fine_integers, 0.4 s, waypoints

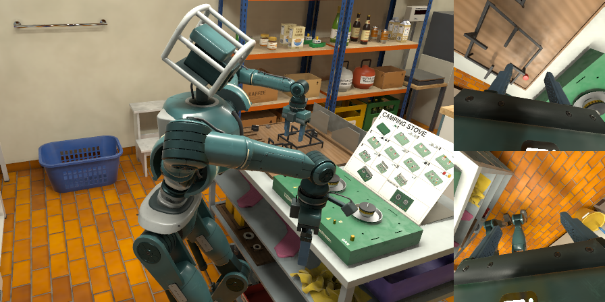R 389 -304 1036, 0 0 -100, 0 -100 0, 110. L 284 473 966, 0 0 -100, 88 -48 0, 60. Base. Camera 375 -1093 1662, -21 87 -45, 97 25 4
38881,-30390,103622,-31407,1,1,11000,28396,47301,96644,-26997,-16010,-7,5998,0,0,0

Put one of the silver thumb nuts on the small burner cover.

38883,-30399,103613,-31418,6,-3,11000,18977,59635,96789,-26906,-16125,11,5998,-15,12,-1
